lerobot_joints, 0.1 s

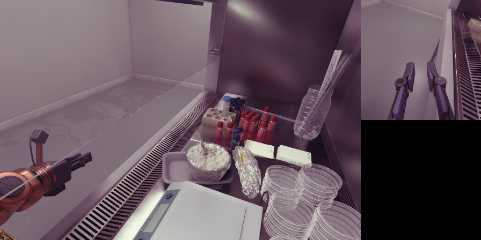R joints 39 8 29 34 20 14 36, 479 -17 61, 53 79 -30, 85 -48 24, 21. Torso joints 415. Camera 559 -549 439, 33 82 -46, 93 -35 4
{"j1.pos": 38.7, "j2.pos": 8.4, "j3.pos": 29.1, "j4.pos": 33.9, "j5.pos": 20.5, "j6.pos": 14.3, "j7.pos": 35.5, "grip.pos": 22, "t1.pos": 415.4}

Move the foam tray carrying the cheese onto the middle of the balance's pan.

{"j1.pos": 38.3, "j2.pos": 6.4, "j3.pos": 27.1, "j4.pos": 35.0, "j5.pos": 23.8, "j6.pos": 11.0, "j7.pos": 40.5, "grip.pos": 22, "t1.pos": 415.4}
